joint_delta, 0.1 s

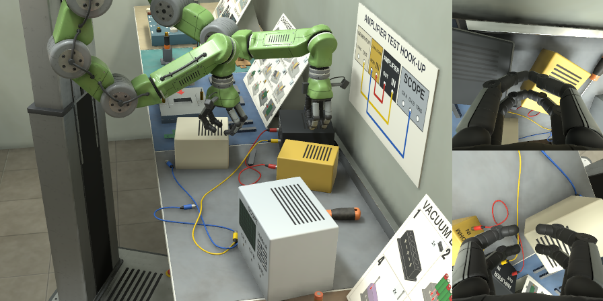R joints -33 -21 50 86 118 151 -17, 374 -10 135, 1 1 -100, -98 21 0, 24, tips 18 -20 131, 18 20 131, -18 20 131, -18 -20 131. L joints -8 29 24 48 144 121 -98, 633 96 136, 4 -11 -99, 42 -90 11, 0, tips 18 6 142, 18 -4 143, -18 -5 142, -18 5 142. Torso joints 794. Base. Camera 806 -1637 1014, -22 84 -49, 97 25 0

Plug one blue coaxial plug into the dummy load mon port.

R505371556560515482330501t500500500i500500500m500500500r500500500 L495522458509618413537501t500483490i500526482m500526483r500475483 B500500500
